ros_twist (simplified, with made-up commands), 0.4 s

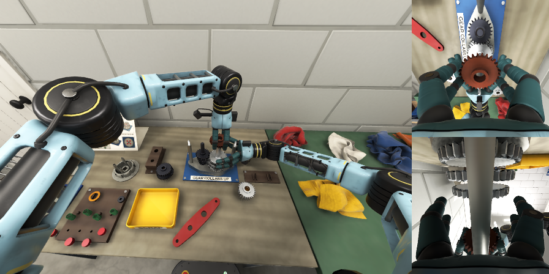R 497 -73 118, 8 99 -9, -100 8 0, 112, tips 18 -66 132, 19 65 131, -19 66 131, -19 -66 131. L 498 -69 188, 0 0 -100, 100 -8 0, 57, tips 19 35 130, 19 -38 131, -19 -39 131, -19 37 131. Base. Head -2 45. Camera 137 -5 561, 71 -3 -70, -4 -100 0

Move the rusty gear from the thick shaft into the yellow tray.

right_twist: {linear: {x: -0.005, y: -0.078, z: 0.004}, angular: {x: 0.00, y: 0.00, z: 0.00}}
right_gripper: {position: 0.090}
right_thumb: {thumb_x: 0.000, thumb_y: 0.031, thumb_z: 0.000}
right_index: {index_x: 0.000, index_y: -0.033, index_z: 0.001}
right_middle: {middle_x: 0.000, middle_y: -0.033, middle_z: 0.001}
right_ring: {ring_x: 0.000, ring_y: 0.028, ring_z: 0.000}
left_twist: {linear: {x: -0.028, y: 0.037, z: 0.037}, angular: {x: 0.00, y: -0.01, z: -0.22}}
left_gripper: {position: 0.042}
left_thumb: {thumb_x: 0.000, thumb_y: 0.000, thumb_z: 0.000}
left_index: {index_x: 0.000, index_y: 0.000, index_z: 0.000}
left_middle: {middle_x: 0.000, middle_y: 0.000, middle_z: 0.000}
left_ring: {ring_x: 0.000, ring_y: 0.000, ring_z: 0.000}
cmd_vel: {linear: {x: 0.000, y: 0.000}, angular: {z: 0.000}}
head: {pan: 0.00, tilt: 0.00}
